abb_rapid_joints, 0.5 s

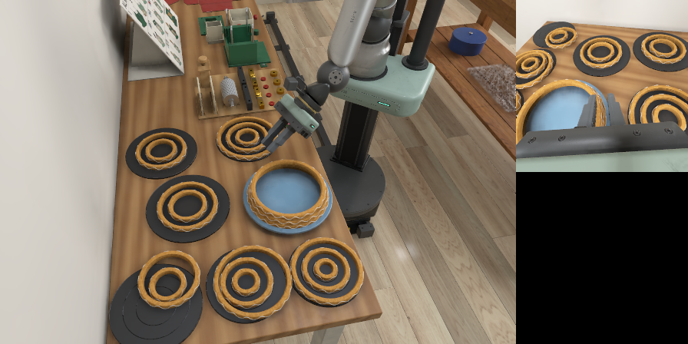R joints -11 23 -9 122 -110 25 -42, 605 -65 931, 66 -40 -64, -52 -85 0, 17. Torso joints 460. Camera 1236 255 1621, -58 -33 -75, -49 87 0
MoveAbsJ [-11.3,22.9,-9.2,122.4,-109.8,24.8,-42.0], vmax, fine, tool0;
g_MoveTo 17.3;
Set_torso [459.7];

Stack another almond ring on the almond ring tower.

MoveAbsJ [7.9,17.0,4.1,115.3,-47.8,24.1,-109.6], vmax, fine, tool0;
